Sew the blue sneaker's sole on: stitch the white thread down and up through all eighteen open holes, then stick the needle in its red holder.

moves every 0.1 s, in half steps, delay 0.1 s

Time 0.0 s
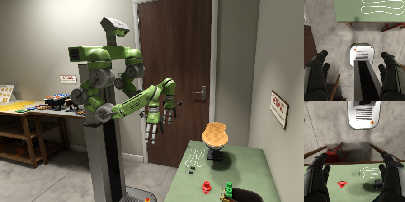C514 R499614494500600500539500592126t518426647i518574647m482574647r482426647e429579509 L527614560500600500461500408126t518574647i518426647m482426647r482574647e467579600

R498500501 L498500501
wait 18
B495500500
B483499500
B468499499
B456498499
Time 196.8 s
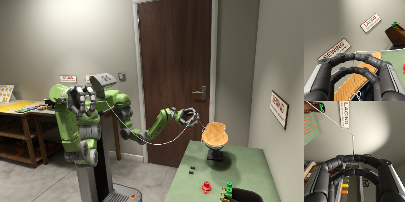C514 R450540405572499431502400503000t518493630i518505631m482507630r482495630e404617463 L559587500564482426443554438000t518506632i518495632m482495633r482505633e477653581

R582554601531486472500 L510408579435510536500
R581554599532488474500 L513410586447504529500
R582554601533488476500 L514410593454502523500
R580556602533486476500 L511408592458502519500
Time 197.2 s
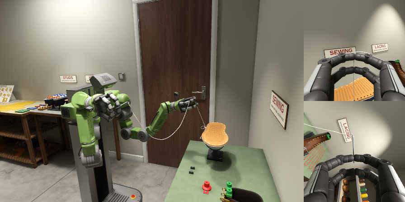C514 R467552426578499437482404479000t518493630i518505631m482507630r482495630e417630476 L562567517566467433430506428000t518506632i518495632m482495633r482505633e481648585

R580556602535486475500 L506404585466502513500
R581554599536488477500 L497398574477500508500
R581554599534488478500 L485394564488500503500
R581554599535488480500 L479398551e530434508
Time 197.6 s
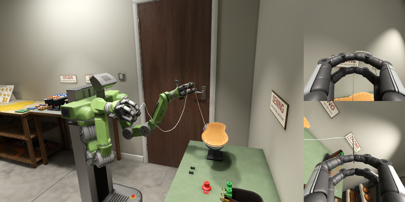C514 R485564448583500444468417454000t518493630i518505631m482507630r482495630e428642492 L563546535569459440430484431000t518506632i518495632m482495633r482505633e486636589

R581554599535488480500 L478408543
R581556599535488480500 L481420540
R579554600535486480500 L481426535
R579554600537486481500 L484434532
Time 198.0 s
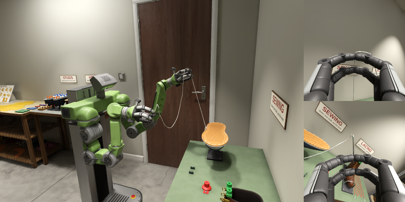C514 R505578472588500452461441429000t518493630i518505631m482507630r482495630e433653508 L559525544569459440430483431000t518506632i518495632m482495633r482505633e490623592

R581556599537488481500 L485436529
R581556599536488483500 L485436529
R580556598536488483500 L485438529
R580556598536488483500 L482438528
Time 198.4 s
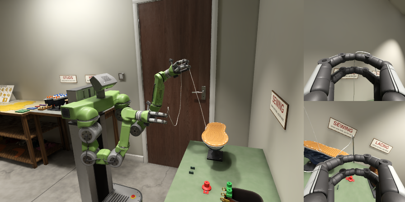C514 R523590494591500459462469413000t518493630i518505631m482507630r482495630e435660520 L556512551569459440430483431000t518506632i518495632m482495633r482505633e492611595

R577554597536488483500 L484440527
R571550588535488486500 L485444525
R557540571528490489500 L486450522
R537526547519494493500 L489458518
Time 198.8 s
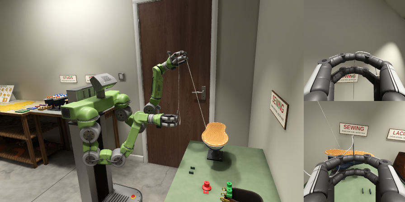C514 R539601513594500466466495406000t518493630i518505631m482507630r482495630e436664527 L554500556569459440430483431000t518506632i518495632m482495633r482505633e492600598

R515512524509496496500 L486466513
R502502508 L483474510
R495498504
R495496503500500500500
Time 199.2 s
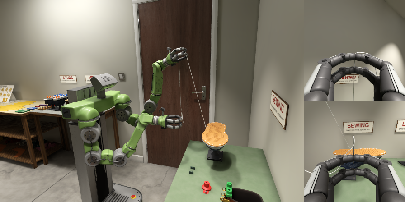C514 R542603516595500468468500405000t518493630i518505631m482507630r482495630e437665528 L554498557569460440430483431000t518506632i518495632m482494633r482505633e492597599

L483484510
hold
hold
hold
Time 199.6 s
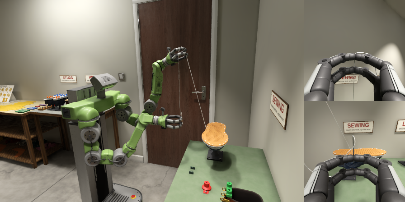C514 R542603516595500468468500405000t518493630i518505631m482507630r482495630e437665528 L554497557569460440430483431000t518506632i518495632m482494633r482505633e492597599

R492496502
R490496502
R492496502
hold
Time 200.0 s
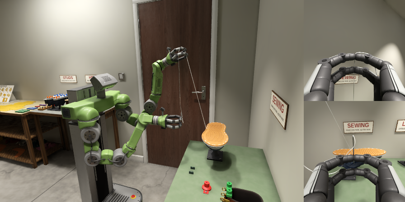C514 R541603516595500468468500405000t518493630i518505631m482507630r482495630e437665528 L554497557569460440430483431000t518506632i518495632m482494633r482505633e492597599

L484486508
hold
hold
hold
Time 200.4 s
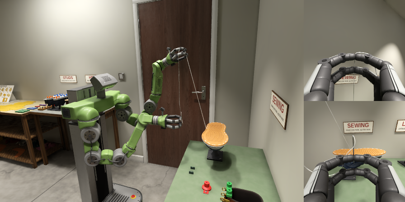C514 R541603516595500468468500405000t518493630i518505631m482507630r482495630e437665528 L554498557569460440430483431000t518506632i518495632m482494633r482505633e492597599

hold
hold
hold
hold
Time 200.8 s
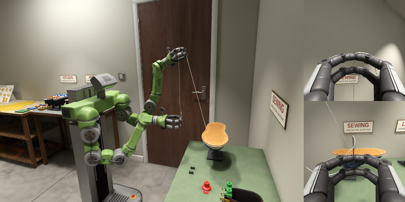C514 R541603516595500468468500405000t518493630i518505631m482507630r482495630e437665528 L554498557569460440430483431000t518506632i518495632m482494633r482505633e492597599

hold
hold
hold
hold
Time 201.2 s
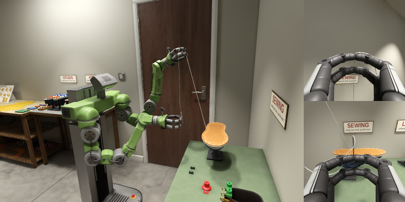C514 R541603516595500468468500405000t518493630i518505631m482507630r482495630e437665528 L554498557569460440430483431000t518506632i518495632m482494633r482505633e492597599

hold
hold
L483504512503498501500
L483528516510498507500
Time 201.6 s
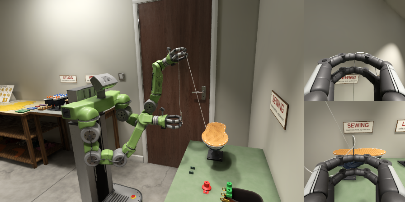C514 R541603516595500468468500405000t518493630i518505631m482507630r482495630e437665528 L554498557569460440430483431000t518506632i518495632m482494633r482505633e492598599

L484562523522498514500
Re502498499 L487596524531498519500e498532525
L496622524538498525500
L501632522541500527500
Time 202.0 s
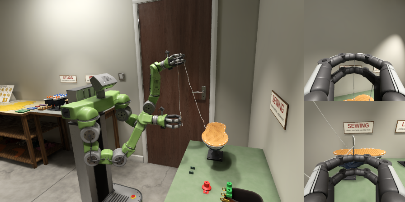C514 R540603516595500468468500405000t518493630i518505631m482507630r482495630e436665528 L552515562574478436433488427000t518506632i518495632m482494633r482505633e490605605

L498630521541502527500
L496628520541502527500
L497624517539502528500
L500618513539502528500
